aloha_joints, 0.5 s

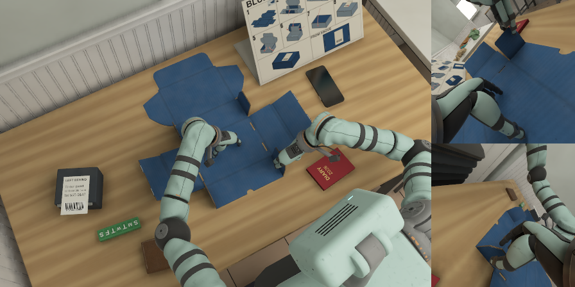R joints 42 50 -29 122 101 -89 -6, 431 -120 66, 18 -1 -98, 3 100 0, 15, tips 13 20 105, 13 59 105, 5 37 62. L joints 71 22 -46 63 106 -87 -24, 567 -3 16, 0 6 -100, 3 100 6, 52, tips 13 5 105, 13 -83 105, 5 -37 63. Torso joints 195. Base. Camera 80 271 1323, 37 -18 -91, -47 -88 -2
[1.238, 0.391, -0.803, 1.105, 1.856, -1.511, -0.427, 0.64, 0.013, 0.005, 0.105, 0.013, -0.083, 0.105, 0.005, -0.037, 0.063, 0.732, 0.864, -0.500, 2.127, 1.760, -1.560, -0.103, 0.19, 0.013, 0.020, 0.105, 0.013, 0.059, 0.105, 0.005, 0.037, 0.062, 0.195, 0.000, 0.000, 0.000]

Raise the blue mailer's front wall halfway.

[1.234, 0.375, -0.808, 1.072, 1.843, -1.502, -0.449, 0.64, 0.013, 0.005, 0.105, 0.013, -0.083, 0.105, 0.005, -0.037, 0.063, 0.722, 0.856, -0.504, 2.112, 1.746, -1.553, -0.123, 0.19, 0.012, 0.020, 0.105, 0.013, 0.059, 0.105, 0.005, 0.037, 0.062, 0.195, 0.000, 0.000, 0.000]
